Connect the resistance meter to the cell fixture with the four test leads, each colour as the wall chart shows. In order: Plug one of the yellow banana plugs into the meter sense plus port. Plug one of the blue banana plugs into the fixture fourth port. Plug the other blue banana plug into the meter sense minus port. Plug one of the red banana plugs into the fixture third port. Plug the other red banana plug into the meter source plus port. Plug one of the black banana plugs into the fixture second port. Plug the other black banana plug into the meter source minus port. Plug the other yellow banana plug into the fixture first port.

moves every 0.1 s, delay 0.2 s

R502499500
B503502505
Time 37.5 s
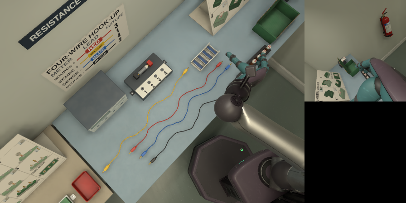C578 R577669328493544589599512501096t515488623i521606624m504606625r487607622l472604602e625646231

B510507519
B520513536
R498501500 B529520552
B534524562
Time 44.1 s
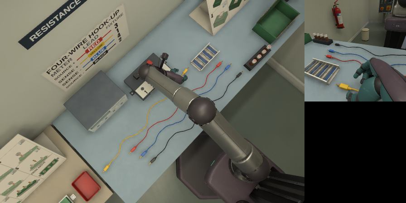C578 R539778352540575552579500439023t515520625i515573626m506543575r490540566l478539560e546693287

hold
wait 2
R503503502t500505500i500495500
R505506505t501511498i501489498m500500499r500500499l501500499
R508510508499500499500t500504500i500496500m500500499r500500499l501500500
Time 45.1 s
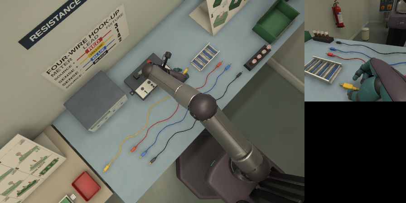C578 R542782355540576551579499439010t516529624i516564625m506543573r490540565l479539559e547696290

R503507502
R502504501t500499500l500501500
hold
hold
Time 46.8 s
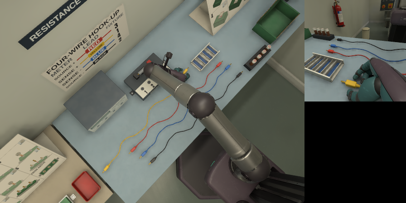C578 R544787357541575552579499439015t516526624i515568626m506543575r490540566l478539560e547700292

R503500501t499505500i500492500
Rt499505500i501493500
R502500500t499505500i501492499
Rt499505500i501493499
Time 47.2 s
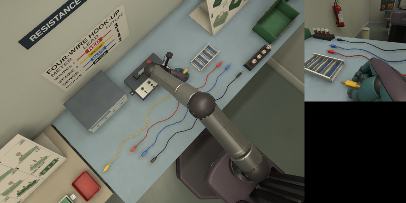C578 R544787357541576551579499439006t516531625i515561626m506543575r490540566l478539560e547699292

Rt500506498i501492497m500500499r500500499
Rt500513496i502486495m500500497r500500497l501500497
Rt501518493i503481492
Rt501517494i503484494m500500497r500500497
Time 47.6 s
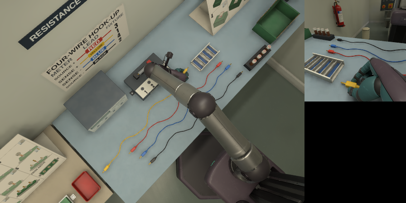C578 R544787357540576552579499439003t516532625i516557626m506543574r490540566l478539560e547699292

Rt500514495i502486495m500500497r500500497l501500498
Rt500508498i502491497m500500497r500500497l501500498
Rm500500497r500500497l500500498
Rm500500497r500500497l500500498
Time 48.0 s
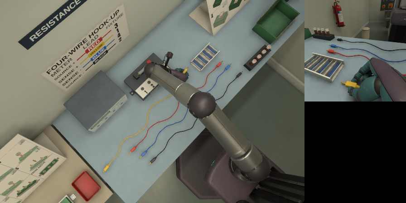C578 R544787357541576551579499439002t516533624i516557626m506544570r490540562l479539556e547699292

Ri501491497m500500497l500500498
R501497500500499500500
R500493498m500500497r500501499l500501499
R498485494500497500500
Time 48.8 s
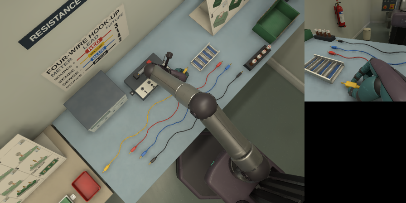C578 R543782355539576553581499442003t516532625i516557626m506544564r490541558l479541552e548693289

R471468444500478500500r500502499
R464474439500475500500t501510497i502491497
R459481436499474500500t501511496i502489496
R453488437499474500500t501513496i502487496
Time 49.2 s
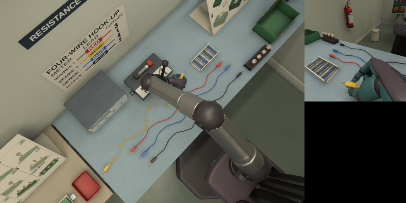C578 R536771340527576560591500460003t516532625i516557626m506545563r490542557l478541552e549678274

R449494438499473500500t501514495i502486495
R447498439500473500500t502516495i503484494m500500499
R446499439500473500500t501511497i502489496r500500499l500501499e489496464
R445500439500473500500t501508498i501492497
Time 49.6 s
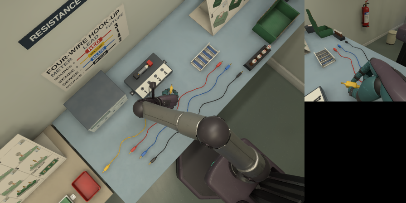C578 R520768320508576564599499489002t516533624i516557626m506545563r490543557l478541552e548672262

R445500439499473500500
R444501440499473500500m500500501l501499501
R444502442500473501500r500500501
R442503446500473501500
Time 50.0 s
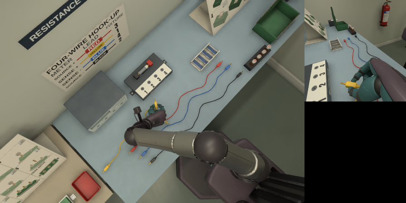C578 R503768302491576564599499515003t515533624i516557626m507545563r490543556l478542551e545672253

R439505451500473501500
R437507460500473500500e481518479
R437510469500474500500t502510497i501490497e480521482
R444510478500478500500t502512496i501488496r500500499l500501499
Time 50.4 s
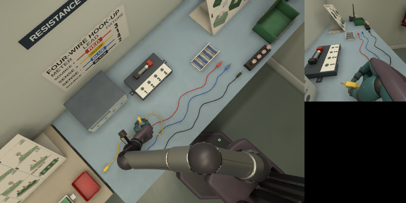C578 R481769282470576557588499547003t515533624i516557626m507545563r490543557l479541552e539676243

R456509486499483501500t502514496i502486495m500500499
R471506492499489501500t502515495i503485494
R485502497500494501500t502516495i503483494
Rt502511497i502488496r500501500
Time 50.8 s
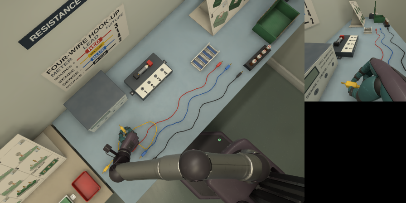C578 R464772274459577549576499565002t516533624i516557626m507545563r490543556l478542551e535681240

Rt502508498i501492497
hold
Rm500500501
Rt501508498l500499501
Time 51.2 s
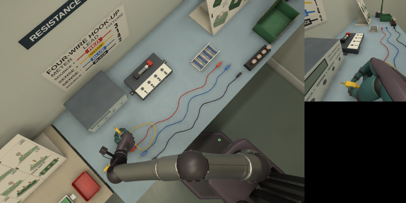C578 R460773273456577547572500569003t516533624i516557626m507545563r490543556l478542551e534683240

hold
hold
hold
hold
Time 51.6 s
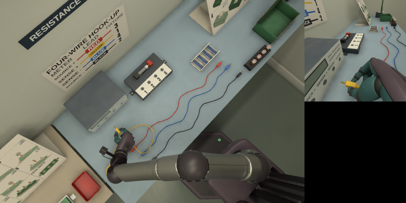C578 R460773273456576547572500569003t517532624i516557626m507545563r490543556l478541551e534683240

R502499501500499500500
hold
hold
R501499500
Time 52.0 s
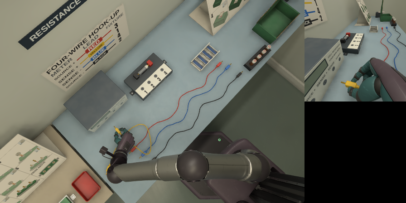C578 R460773273456576547572500569003t517532624i516557626m507545563r490543556l478541552e534682240

hold
hold
hold
hold
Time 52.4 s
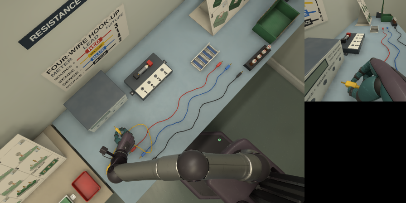C578 R460773273455577546572499570003t517532624i516557626m507545563r490543556l478541552e534682240

hold
hold
hold
R491507511500499500500
R481514521500498500500
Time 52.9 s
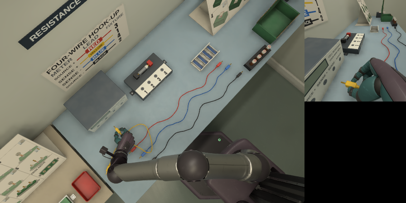C578 R460773273455577546572499570003t517532624i516557626m507545563r490543556l478541552e534682240

R475518528500497500500
R476515526
R484508518t501510497
R492503510500499501500t501509497i501492498
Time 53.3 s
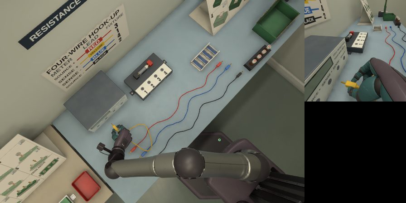C578 R455777278455577546571499571003t517532624i516557626m507545563r490543556l478541552e531687242

R498500503
Rt500508498
hold
hold
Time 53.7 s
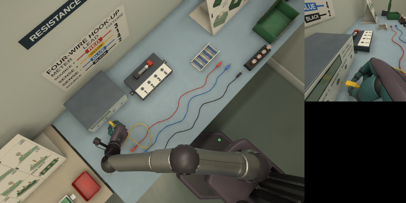C578 R451779283454577545570500572003t517533624i516558626m507545563r490543556l478541552e529691244

hold
R499498501500501500500
R497498503500502500500
R496499504
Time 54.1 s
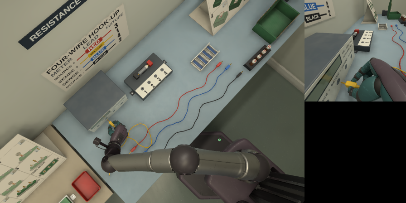C578 R450779283454576545570500572003t516533624i516558626m507545563r490543556l478541552e529691244

R497499504
R497498504
R498498504
hold
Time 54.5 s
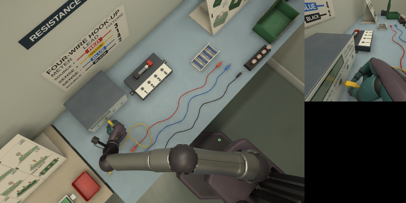C578 R449779284455577546571500571003t516533624i516558626m507545563r490543556l478541552e528693244

R500499502
hold
hold
R498499502t501512496i502487495r500499501
R495499504t501515495i502484494
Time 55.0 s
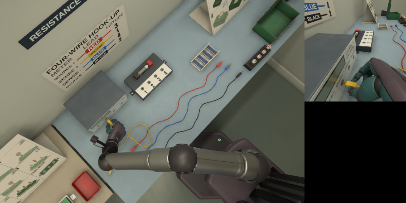C578 R448779285455577546571500571003t516533624i516558626m507545563r490543556l478541552e528694245

R493500506t502517494i503483493r499500500
R492500507t502519493i504480492m500500499l501501499
R492500507t503522492i505476490
R492499507t503524490i503473487r500500499
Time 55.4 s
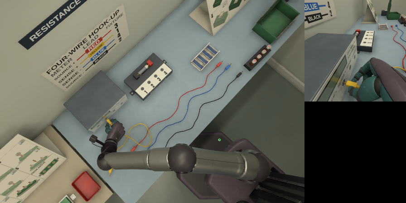C578 R447779286455577546571499570002t516534624i518558626m507545563r490543557l478541552e527696245

R493500506t505527488i502469484
R494500505t508529487i507467483
R493500505
R493500505
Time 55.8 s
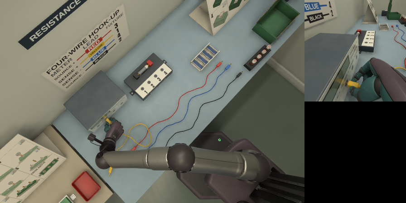C578 R445779287455577546571499570001t513536623i516558626m507545563r490543556l478542551e526697246

Rt506528487i507466482
hold
R496500503
hold
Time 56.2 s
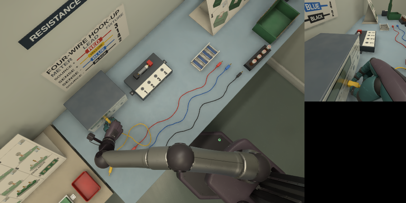C578 R445779287455577546571499570000t512536623i516558626m507545563r490543556l478542551e526698246

hold
R498500502
R500499501
R502499499
R504499497
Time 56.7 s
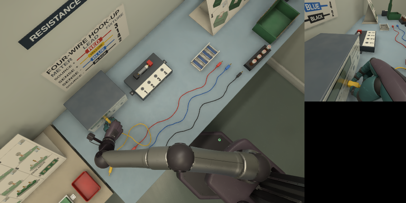C578 R445779287455577546571499570000t512536623i516558626m507545563r490543556l478542551e526698246

hold
hold
hold
hold
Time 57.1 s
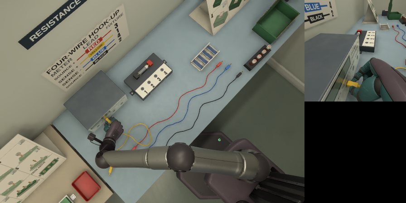C578 R445779287455576546571499570001t514535623i516558626m507545563r490543556l478542551e526697246

R501499499t502515495i503482493
R501498500t499500500i500499500
R502496499t500498500i500502500
R503494498t500496500i499504500
R506489496t501490500i499510499m500500502r500499502l500499501
R509485495t501486500i499516498m500497504r500497503l501497503
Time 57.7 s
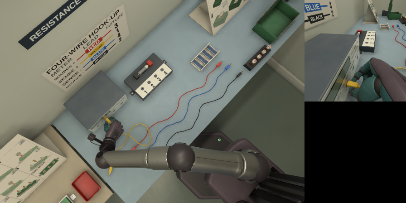C578 R445778287455576546571500571004t513533624i516561627m507545563r490543556l478542551e526696246

R515480496500502501500t501490501i499511499m500499507r500498506l500499504e508482495
R522479498500504500500i500504500m500500506r500499504l500499503
R533480505501508500500m500500506l500501504
R544483512500511500500t501500500m500500505r500500502l501499504
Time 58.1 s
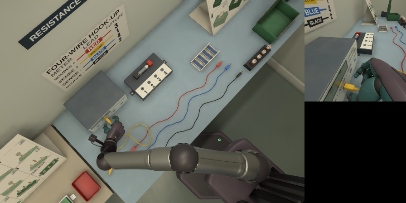C578 R449773285455576546572500570024t514520624i515575625m507543569r490540561l478540555e529690245

R556486521500515500500r500500502l501499504
R565489527500518500500r500500502
R572491531500521500500r500500502
R575493534500522500500r500500502
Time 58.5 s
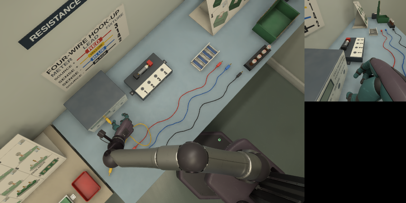C578 R465768291462576553581500559023t515520624i515574626m507543574r490540564l479539559e536681248

R577493535500523500500e524477514
R577493536500523500500r500500501e523479513
R577494536500523499500
R577494536500523499500
